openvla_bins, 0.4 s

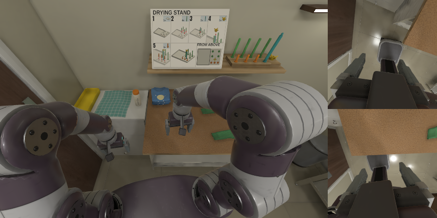R 69 104 601, 0 66 75, 99 -11 10, 94. L -226 202 611, 0 66 75, 99 -11 10, 94. Base. Camera 1539, 0 -66 -75

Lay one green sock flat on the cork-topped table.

128 128 128 128 128 128 255 129 128 128 129 128 128 255 135 27 120
